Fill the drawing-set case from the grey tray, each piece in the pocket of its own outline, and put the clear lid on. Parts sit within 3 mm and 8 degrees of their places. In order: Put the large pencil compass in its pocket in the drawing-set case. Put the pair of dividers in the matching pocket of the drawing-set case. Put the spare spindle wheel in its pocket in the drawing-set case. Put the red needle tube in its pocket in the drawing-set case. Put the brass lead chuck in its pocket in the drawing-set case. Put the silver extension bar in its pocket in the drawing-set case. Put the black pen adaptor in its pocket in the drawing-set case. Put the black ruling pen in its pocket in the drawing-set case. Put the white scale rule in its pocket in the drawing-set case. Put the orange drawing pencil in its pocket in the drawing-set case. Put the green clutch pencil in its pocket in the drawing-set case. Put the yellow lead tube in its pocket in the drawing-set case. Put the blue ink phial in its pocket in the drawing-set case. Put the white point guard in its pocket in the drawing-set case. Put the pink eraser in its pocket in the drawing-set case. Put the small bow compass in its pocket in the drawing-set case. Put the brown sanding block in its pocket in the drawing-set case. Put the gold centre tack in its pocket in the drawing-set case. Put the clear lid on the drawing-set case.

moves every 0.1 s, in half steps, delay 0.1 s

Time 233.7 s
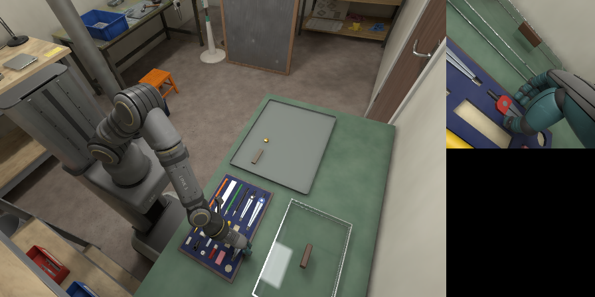C552 R490693300501600502585500448031t513518604i518561605m503562605e442582349

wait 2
R498490499497500501500
R499480502
R502466511
R507460528499500502500t500502500i500497500m500497500
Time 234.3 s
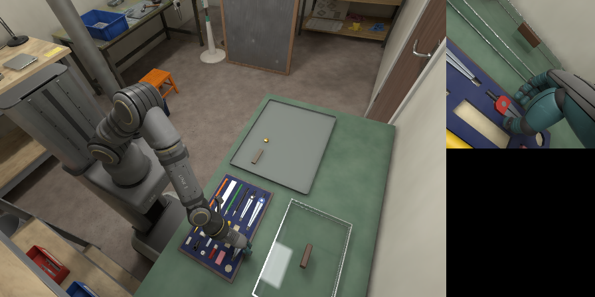C552 R490692300501600501585500448032t513517604i518562605m503562605e441582349

R516466557i500498500m500499500
R523476585t501506499i500496499m500498499
R529488608t500499500i500499500m500499500
R533494620t500503500i500498500m500498500
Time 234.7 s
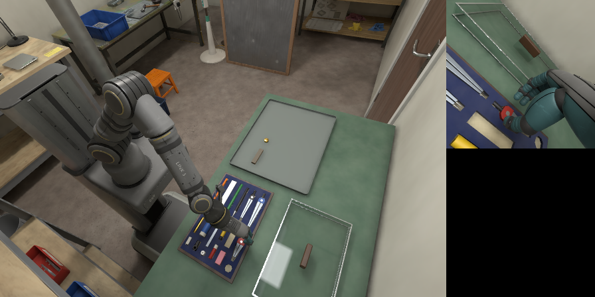C552 R492686308500600500585500448028t513520604i518559605m503561605e437577354

R534498625500502500500t500499501i500500501
R533500627t500501500i500499500
R533500627t500499500i500501500
R534500625
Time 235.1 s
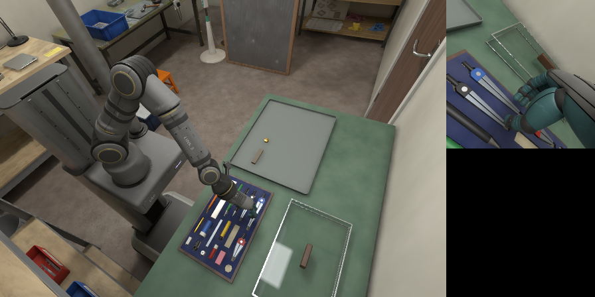C552 R498686329500600500585500447026t513520604i518558605m503559605e437577370

R534500625
R534500625
R531500626i500499500
R534500625
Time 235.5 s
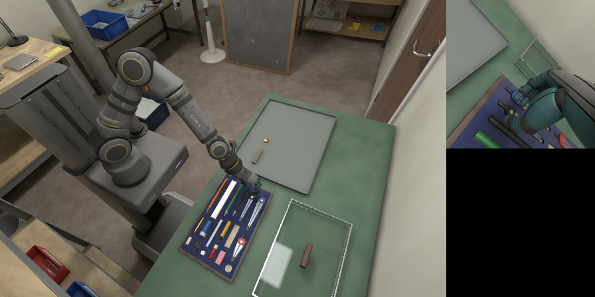C552 R504686351500600500585500447027t513520604i518559605m503559605e434579386

R534500625
R534502623e485530554
R531510620e492536550
R528522610e500542547
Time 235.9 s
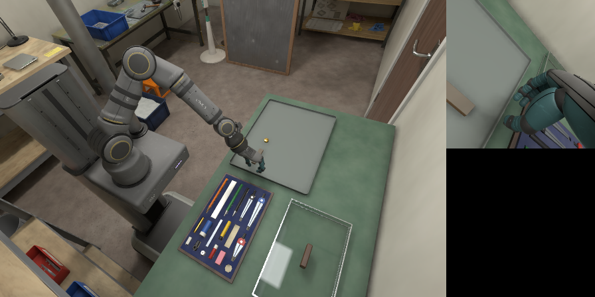C552 R509686372500600500585500447026t513520604i518558605m503559605e431584398

R523532585e507546541
R515536559e508542531
R509526529e507528517
Re504514508
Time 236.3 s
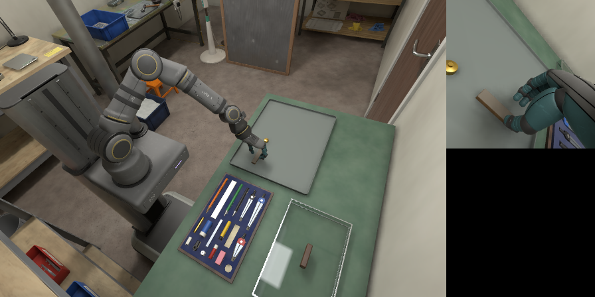C552 R514690389500600500585500447026t513520604i518558605m503559605e432591405

R501504503
hold
hold
R499502496
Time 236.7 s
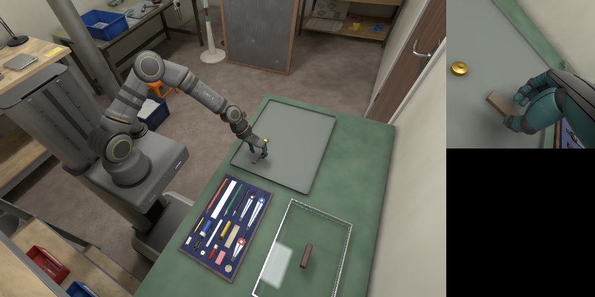C552 R514692391500600500585500447026t513520604i518558605m503559605e432593406

R499506496
R499512496
R501514498
R501514498
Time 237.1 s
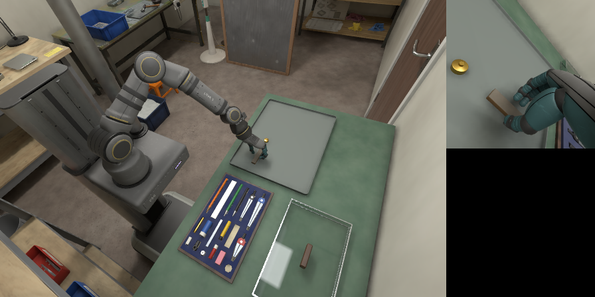C552 R514694390500600500585500447026t513520604i518558605m503559605e432594406

R501510498
R501506498
hold
hold
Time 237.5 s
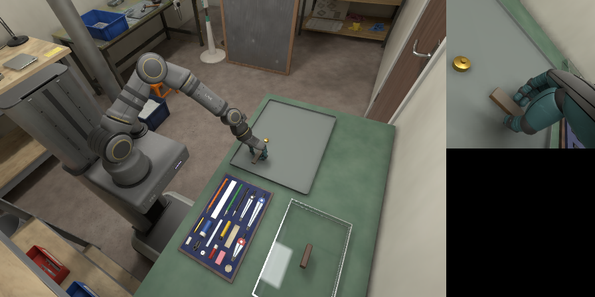C552 R514695390500600500585500447026t513520604i518558605m503559605e433595406

Rt500502500i500498500m500498500
Rt500504500i500495500m500495500
hold
Rt500503500i500495500m500495500
Rt500503500i500495500m500495500
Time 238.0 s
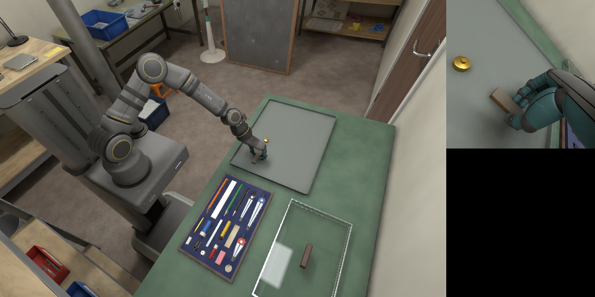C552 R514696390500600500585500447018t513523604i518554605m503554605e433595406

Rt500503500i500495500m500495500
R499500497t500499500i500499500m500499500
Rt500504499i500498499m500500499
Rt500507498i500496498m500499499
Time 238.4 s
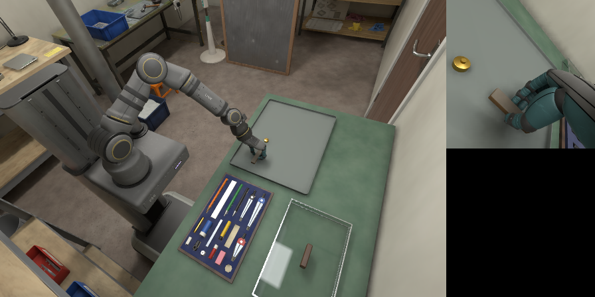C552 R514696390500600500585500447016t513523604i518551606m503551606e433595406

hold
Rt500507499
Rt501507499m500498499
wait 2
R501492498
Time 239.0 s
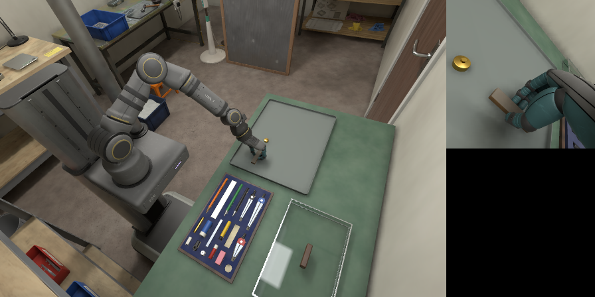C552 R514696390500600500585500447014t513524604i518551605m503552605e433595406

R499482496
R495468485
R490460469
R479454439
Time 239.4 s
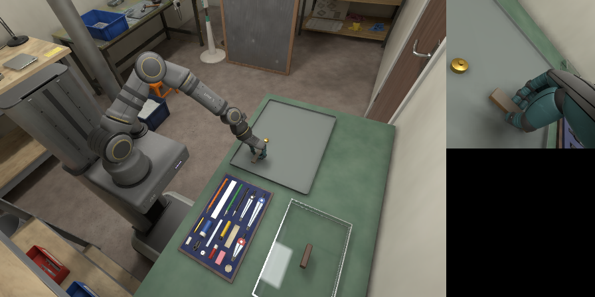C552 R514693390500600500585500447014t513524604i518551605m503552605e432594406

R469456410
R460466386
R456482374
R454492369
